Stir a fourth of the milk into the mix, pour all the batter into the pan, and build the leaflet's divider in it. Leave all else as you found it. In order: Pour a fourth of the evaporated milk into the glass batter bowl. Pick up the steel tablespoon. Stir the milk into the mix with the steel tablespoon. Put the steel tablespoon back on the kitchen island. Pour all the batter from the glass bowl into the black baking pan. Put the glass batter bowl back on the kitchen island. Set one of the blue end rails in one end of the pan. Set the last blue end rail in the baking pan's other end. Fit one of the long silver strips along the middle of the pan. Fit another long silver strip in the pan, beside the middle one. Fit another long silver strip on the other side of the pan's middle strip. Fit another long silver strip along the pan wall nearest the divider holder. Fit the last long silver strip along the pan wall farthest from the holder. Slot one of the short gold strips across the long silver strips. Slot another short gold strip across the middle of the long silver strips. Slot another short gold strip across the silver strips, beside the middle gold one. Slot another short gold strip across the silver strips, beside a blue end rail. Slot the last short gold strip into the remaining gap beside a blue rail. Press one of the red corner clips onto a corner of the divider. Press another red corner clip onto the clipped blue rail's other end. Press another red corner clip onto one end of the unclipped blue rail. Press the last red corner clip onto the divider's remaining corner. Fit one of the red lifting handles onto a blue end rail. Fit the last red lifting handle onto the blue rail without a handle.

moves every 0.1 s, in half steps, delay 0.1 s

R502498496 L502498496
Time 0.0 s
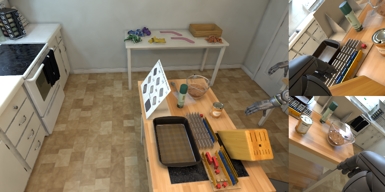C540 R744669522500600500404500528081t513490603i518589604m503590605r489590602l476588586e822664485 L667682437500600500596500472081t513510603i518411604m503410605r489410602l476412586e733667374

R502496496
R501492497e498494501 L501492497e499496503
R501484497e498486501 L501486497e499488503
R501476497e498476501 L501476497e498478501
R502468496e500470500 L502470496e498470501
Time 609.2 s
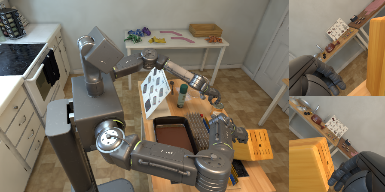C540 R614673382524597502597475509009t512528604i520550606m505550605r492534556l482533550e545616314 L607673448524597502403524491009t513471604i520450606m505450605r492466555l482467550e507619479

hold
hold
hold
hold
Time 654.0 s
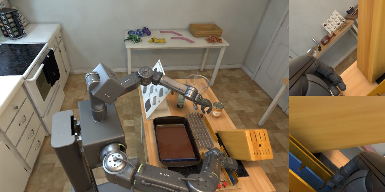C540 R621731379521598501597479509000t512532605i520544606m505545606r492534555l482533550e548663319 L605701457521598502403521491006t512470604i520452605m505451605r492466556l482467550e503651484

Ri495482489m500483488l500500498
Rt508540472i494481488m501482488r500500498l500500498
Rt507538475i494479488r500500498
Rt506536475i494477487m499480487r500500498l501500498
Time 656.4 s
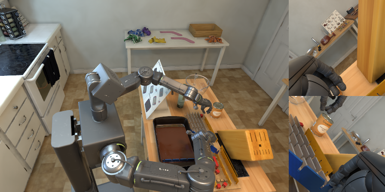C540 R594715413516598513574479564000t512536603i520544606m505545605r491535547l482535542e548653323 L605701457521598502403521491006t512470604i520452605m505451605r492466556l482467550e503651484

R428496586502454501500e508484556
R429498584502454501500t506536476m498479486r500501500e506482560
R431498585502454501500e505482568
R431498585503454499500e501476575
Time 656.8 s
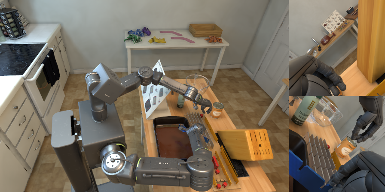C540 R582715428512598518554479582000t512536603i520544606m505545605r491535547l482535542e550651332 L605701458521598502403521491006t512470604i520452605m505451605r492466556l482467550e503651484

R431498585503454499500e497472584
R431498585501454498500e496486582
R429498584500454500500e497506575
R428498586502454501500e499534565
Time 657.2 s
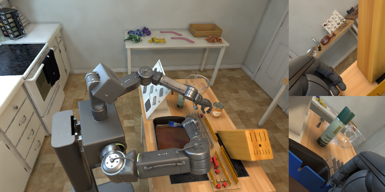C540 R571715443507598521529478593000t512535603i520544606m505545605r491536547l482535542e549647345 L605701458521598502403521491006t512470604i520452605m505451605r492466556l482467550e503651484

R430502583502454501500
R434514578503456499500
R446534561502464501500
R467558535
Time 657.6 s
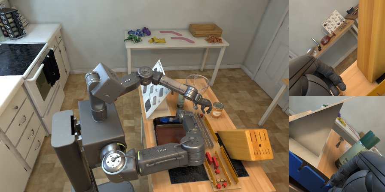C540 R559716458501598521503479598000t512535603i520544606m505545605r491536547l482535542e549654356 L605701458521598502403521491006t512470604i520452605m505451605r492466556l482467550e503651484

R483564512
R493544501
hold
R497504497
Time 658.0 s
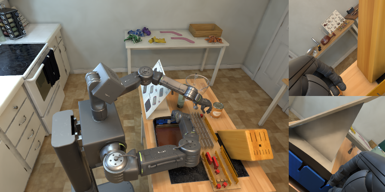C540 R555726463498598522494478597000t512535603i520544606m505545605r491536547l482535542e549666360 L605701458521598502403521491006t512470604i520452605m505451605r492466556l482467550e503651484

R497500497501500498500
hold
hold
R497510497503500499500
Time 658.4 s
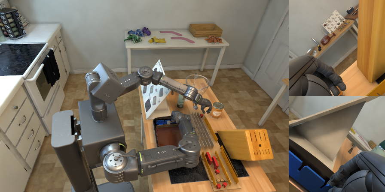C540 R555726463499598522494478597000t512535603i520544606m505545605r491536547l482535542e549666360 L605701458521598502403521491006t512470604i520452605m505451605r492466556l482467550e503651484

R496520494507502499500e500512496
R494528493
R494526493507502499500
R495522496
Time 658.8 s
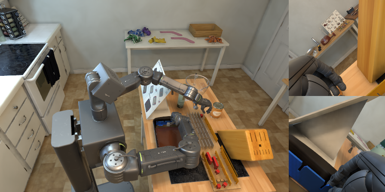C540 R555729462499597525495475597000t512535603i520544606m505545605r491536547l482535542e549667360 L605701458521598502403521491006t512470604i520452605m505451605r492466556l482467550e503651484

R497516497
R496510498
R496502498
hold
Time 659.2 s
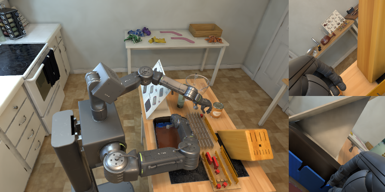C540 R555733462500596527495473596000t512535603i520544606m505545605r491536547l482535542e548670359 L605701458521598502403521491006t512470604i520452605m505451605r492466556l482467550e504651484

hold
hold
hold
R497498497
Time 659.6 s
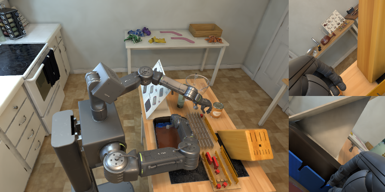C540 R555733462500596527495473596000t512535603i520544606m505545605r491536547l482535542e548670359 L605701458521598502403521491006t512470604i520452605m505451605r492466556l482467550e504651484

hold
hold
hold
Rt502520491i497488495m499489494
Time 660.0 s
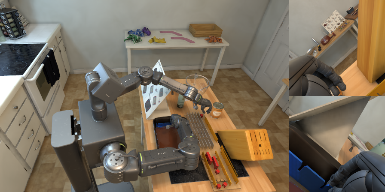C540 R555733462500596527495473596000t512535603i520544606m505545605r491536547l482535542e548670359 L605701458521598502403521491006t512470604i520452605m505451605r492466556l482467550e504651484

R496500498t501500500i500499500m500499500
Rt500499500i500501500m500501500
Rt500499500i500502500m499502500
Rt500499499i499502499m500502499
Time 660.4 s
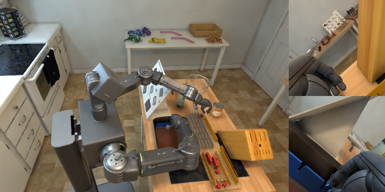C540 R555733462500596527495473596000t513533604i521545606m506546606r491536547l482535542e548670359 L605701458521598502403521491006t512470604i520452605m505451605r492466556l482467550e504651484

Rt500498499i500502499m500503499
Ri499502500
hold
Rm499504501
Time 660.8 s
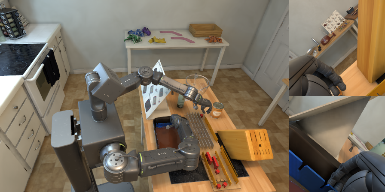C540 R555733461500596527495473596003t513531603i520548605m506546604r491536547l482535542e548670359 L605701457521598502403521491006t512470604i520452605m505451605r492466556l482467550e504651484

Rt500501500i500498499m499501501r500498508l501498507
Rt501507498i499495498m499498500r500498506l501498506
Rt502514495i499492496m499495498r500499503l500499503
Rt502515494i498492497m500494497r500500498l500500498
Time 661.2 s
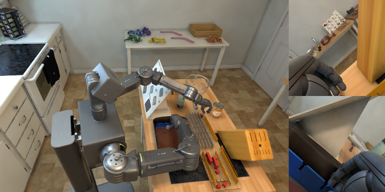C540 R555733461500596527495473596002t513532603i520546605m505546604r491534552l482533547e548670359 L605701457521598502403521491006t512470604i520452605m505451605r492466556l482467550e504651484

R496498498t501512496
R496494498t501510496i499494498m500496498r500500498l501501498
R496480498t501508497i499495498r500501498l501501498
R496458498t500505498i500497499m500498499r500501498
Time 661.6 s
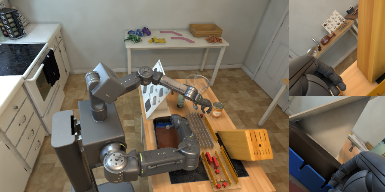C540 R555733462500596527495473596000t513534603i519545604m505545604r491534550l482533545e548670359 L605701458521598502403521491006t512470604i520452605m505451605r492466556l482467550e504651484

R499424493500502500500t500502499i500498499m500499500r500501498l500500498
R503398484500506500500t500501500i500499500m500501500l500501499e507426479 Le502504496
R514402454499518502500t500500501i500499500r500501500e505396460
R527426420497530503500t500501500r500500501l500500502e499390443
